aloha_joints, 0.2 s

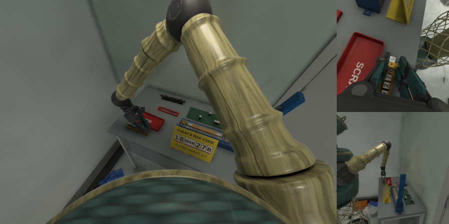R joints 116 -14 39 94 -45 -67 8, 583 120 61, -22 -45 -87, -90 44 0, 24. Torso joints 686. Base. Head -2 49. Camera 128 -3 731, 65 -3 -76, -4 -100 0
[2.029, -0.248, 0.680, 1.638, -0.791, -1.169, 0.140, 0.21, 0.686, 0.000, 0.000, 0.000, -0.040, 0.861]

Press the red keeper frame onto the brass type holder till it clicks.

[2.065, -0.199, 0.694, 1.668, -0.806, -1.155, 0.126, 0.42, 0.687, 0.000, 0.000, 0.000, -0.038, 0.860]
